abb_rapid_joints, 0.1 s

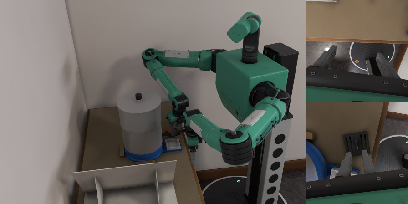R joints 92 34 -115 133 -105 92 2, 380 -181 83, 5 -34 -94, -99 -16 0, 24. L joints 98 39 -109 131 -95 75 -108, 404 129 132, 0 0 -100, -34 -94 0, 92. Torso joints 639. Base. Camera 878 1258 1150, -22 -83 -51, -95 29 -6
T_ROB_R: MoveAbsJ [91.6,33.9,-114.6,132.6,-105.1,92.0,1.9], vmax, fine, tool0;
T_ROB_R: g_MoveTo 23.7;
T_ROB_L: MoveAbsJ [97.8,39.3,-109.0,131.3,-95.3,75.2,-108.0], vmax, fine, tool0;
T_ROB_L: g_MoveTo 92.0;
Set_torso [639.3];
Set_base [0.0,0.0,0.0];

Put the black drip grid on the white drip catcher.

T_ROB_R: MoveAbsJ [91.0,34.2,-115.1,132.4,-106.1,91.6,1.7], vmax, fine, tool0;
